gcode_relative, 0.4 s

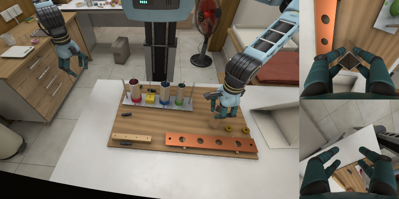R 336 -328 194, -1 0 -100, -91 41 1, 45, tips 19 -31 131, 19 31 131, -19 30 131, -19 -30 131. L 431 297 108, 0 1 -100, -96 -29 0, 16, tips 19 16 131, 19 -16 131, -19 -16 131, -19 16 131. Base. Camera 816 97 608, -63 -14 -76, -16 99 -4

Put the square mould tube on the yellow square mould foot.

T1 G91 G1 X0.0 Y0.0 Z0.0 A0.0 B0.0 C0.0 S45.1
T2 G91 G1 X-0.2 Y-0.3 Z2.8 A0.0 B0.0 C0.0 S1.7
